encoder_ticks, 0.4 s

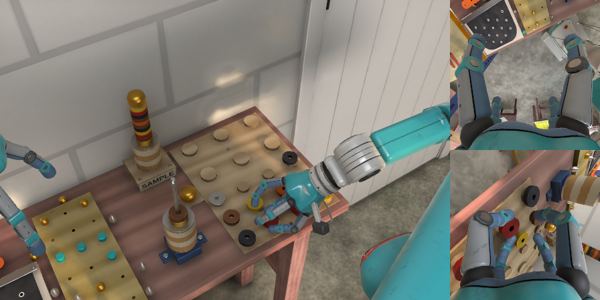R joints 23 51 -50 130 26 -52 75, 392 -132 25, 53 52 -67, 83 -17 53, 44, tips 0 -29 123, 27 0 123, 0 28 123, -30 0 123. L joints 118 58 -93 75 -60 98 -50, 507 249 374, 0 0 -100, 0 -100 0, 126, tips 0 73 123, 73 0 123, 0 -73 123, -73 0 123. Torso joints 441. Camera 109 336 819, 42 -52 -74, -79 -61 -2
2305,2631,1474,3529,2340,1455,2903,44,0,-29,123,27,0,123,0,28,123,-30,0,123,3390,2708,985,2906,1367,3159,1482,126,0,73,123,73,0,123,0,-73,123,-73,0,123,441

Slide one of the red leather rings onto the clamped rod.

2315,2633,1479,3540,2352,1441,2907,10,0,-13,118,8,0,116,0,9,116,-9,0,115,3390,2708,985,2906,1367,3159,1481,126,0,73,123,73,0,123,0,-73,123,-73,0,123,441
